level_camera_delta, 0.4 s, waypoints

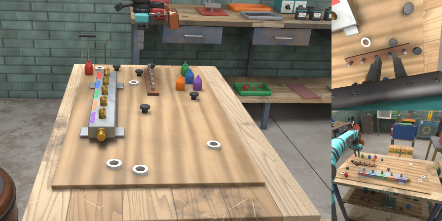R -75 384 1494, -1 100 -1, -8 0 100, 26. Camera 525, 2 40 92, 100 -5 0

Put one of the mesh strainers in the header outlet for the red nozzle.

R530555560500499499500
